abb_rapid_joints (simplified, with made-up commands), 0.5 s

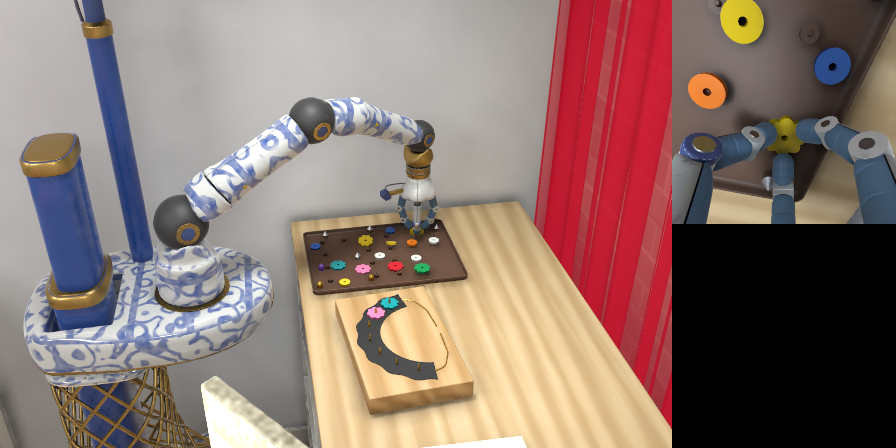R joints -18 56 13 64 -12 61 -46, 605 253 863, 0 1 -100, 22 97 1, 21, tips 0 -15 146, 18 9 147, -18 10 147. Torso joints 521. Base. Camera 245 -1366 1871, 8 85 -52, 99 -12 -4
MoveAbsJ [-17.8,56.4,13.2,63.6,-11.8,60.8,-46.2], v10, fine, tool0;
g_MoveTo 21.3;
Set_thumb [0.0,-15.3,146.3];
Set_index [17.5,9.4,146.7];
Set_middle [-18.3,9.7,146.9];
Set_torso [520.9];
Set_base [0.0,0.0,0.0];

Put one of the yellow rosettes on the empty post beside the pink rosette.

MoveAbsJ [-15.4,50.6,13.7,69.1,-11.3,61.1,-47.4], v80, fine, tool0;
g_MoveTo 6.5;
Set_thumb [0.0,-8.2,142.7];
Set_index [5.8,3.5,141.4];
Set_middle [-6.3,3.7,141.9];
